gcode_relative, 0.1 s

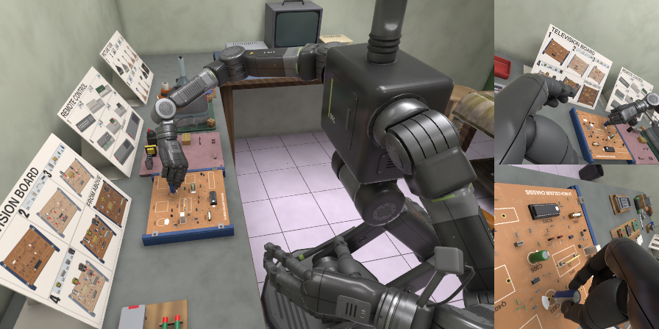R 533 -110 61, 29 17 -94, -50 87 0, 6, tips 15 31 125, 16 59 126, 7 43 69, -10 41 62, -21 40 56. L 277 352 281, 9 -96 -27, -99 -8 -7, 96, tips 15 12 123, 21 -106 124, 4 -106 125, -13 -107 122, -28 -104 102. Base. Camera 414 658 685, -11 -79 -60, -99 15 -1

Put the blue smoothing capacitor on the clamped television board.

T1 G91 G1 X-0.6 Y-1.4 Z-0.6 A0.6 B0.3 C-1.6 S0.0
